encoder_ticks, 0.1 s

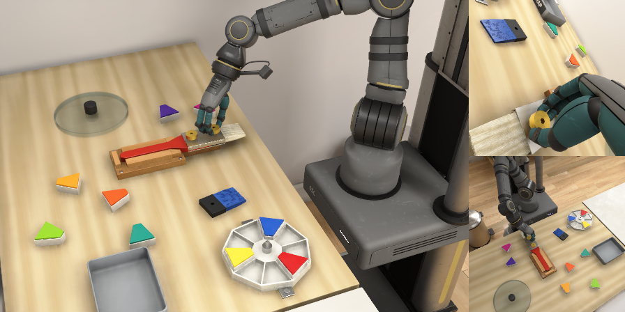R joints -48 -25 -79 119 10 47 -69, 380 -151 52, 0 -1 -100, 87 49 0, 18, tips 11 24 104, 17 55 105, 4 55 104. Torso joints 348. Base. Camera 716 878 843, -27 -73 -63, -94 35 0
1498,1763,1147,3407,2166,2588,1263,18,11,24,104,17,55,105,4,55,104,348,0,0,2048

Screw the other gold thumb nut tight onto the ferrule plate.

1855,1822,1510,3533,2121,2397,1640,3,13,38,100,17,44,101,4,52,103,348,0,0,2048
